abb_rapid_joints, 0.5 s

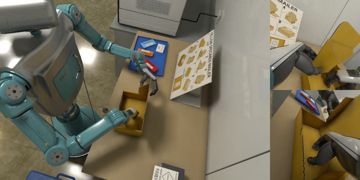R joints 41 24 -51 97 47 -65 -8, 471 -48 867, 0 0 -100, 54 84 0, 36, tips 15 20 124, 21 70 125, 4 72 125. L joints 22 24 -18 97 71 -45 33, 528 90 974, 1 -93 -38, -100 -1 2, 39, tips 14 -20 124, 21 -74 126, 4 -74 125. Torso joints 346. Base. Camera 546 -470 1843, -8 54 -84, 96 26 7
T_ROB_R: MoveAbsJ [41.3,24.1,-50.5,97.1,47.2,-65.3,-7.7], vmax, fine, tool0;
T_ROB_R: g_MoveTo 36.1;
T_ROB_R: Set_thumb [14.8,19.8,124.0];
T_ROB_R: Set_index [20.6,69.8,124.7];
T_ROB_R: Set_middle [4.3,72.1,124.9];
T_ROB_L: MoveAbsJ [22.0,24.0,-17.7,97.4,71.4,-44.9,33.2], vmax, fine, tool0;
T_ROB_L: g_MoveTo 39.5;
T_ROB_L: Set_thumb [13.7,-19.5,124.4];
T_ROB_L: Set_index [20.7,-74.0,125.6];
T_ROB_L: Set_middle [4.2,-74.0,125.0];
Set_torso [345.9];
Set_base [0.0,0.0,0.0];

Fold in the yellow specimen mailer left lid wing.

T_ROB_R: MoveAbsJ [40.2,24.1,-50.8,96.1,46.8,-63.6,-8.3], vmax, fine, tool0;
T_ROB_R: g_MoveTo 37.6;
T_ROB_R: Set_thumb [15.7,20.3,124.3];
T_ROB_R: Set_index [20.7,72.2,125.2];
T_ROB_R: Set_middle [4.2,73.8,125.5];
T_ROB_L: MoveAbsJ [23.0,22.6,-18.7,96.7,69.5,-44.7,34.3], vmax, fine, tool0;
T_ROB_L: g_MoveTo 42.0;
T_ROB_L: Set_thumb [16.1,-15.6,124.3];
T_ROB_L: Set_index [20.7,-72.0,125.6];
T_ROB_L: Set_middle [4.2,-73.0,125.0];
Set_base [0.0,-0.1,0.0];
